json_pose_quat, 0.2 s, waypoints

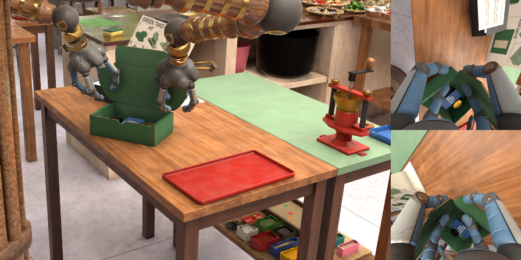R 726 -182 120, 42 17 -89, -87 35 -34, 56, tips 0 -38 179, 38 0 179, 0 38 179, -37 0 179. L 729 91 119, 42 -18 -89, 88 33 34, 56, tips 0 38 179, 38 0 179, 0 -37 179, -37 0 179. Base. Camera -909 -846 724, 87 32 -37, 36 -93 4
{"right": {"position": [0.726, -0.182, 0.120], "rotation": [0.228, -0.568, 0.789, -0.054], "gripper": 0.056, "thumb": [0.000, -0.038, 0.179], "index": [0.038, 0.000, 0.179], "middle": [0.000, 0.038, 0.179], "ring": [-0.037, 0.000, 0.179]}, "left": {"position": [0.729, 0.091, 0.119], "rotation": [0.228, 0.576, 0.784, 0.051], "gripper": 0.056, "thumb": [0.000, 0.038, 0.179], "index": [0.038, 0.000, 0.179], "middle": [0.000, -0.037, 0.179], "ring": [-0.037, 0.000, 0.179]}, "base": [0.000, 0.000, 0.000]}

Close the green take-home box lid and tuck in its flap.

{"right": {"position": [0.718, -0.171, 0.116], "rotation": [0.254, -0.444, 0.856, -0.073], "gripper": 0.055, "thumb": [0.000, -0.038, 0.178], "middle": [0.000, 0.037, 0.179], "ring": [-0.038, 0.000, 0.179]}, "left": {"position": [0.720, 0.079, 0.115], "rotation": [0.256, 0.453, 0.851, 0.073], "gripper": 0.055, "middle": [0.000, -0.038, 0.179], "ring": [-0.038, 0.000, 0.179]}}
